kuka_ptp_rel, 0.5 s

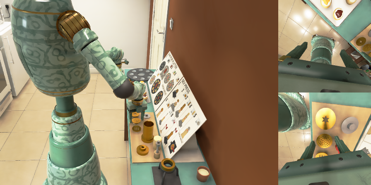R joints 30 36 -71 82 65 -77 -11, 349 -226 29, 0 -1 -100, 99 -14 0, 65. L joints 12 -5 -34 92 50 -131 83, 346 35 142, 0 0 -100, 0 -100 0, 110. Torso joints 528. Base. Camera -252 -1186 881, 46 73 -51, 86 -51 4

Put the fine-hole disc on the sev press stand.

R: PTP_REL {A1 0.03, A2 -0.10, A3 -0.01, A4 -0.23, A5 0.06, A6 0.07, A7 -0.19}
R: GRIP(43.2)
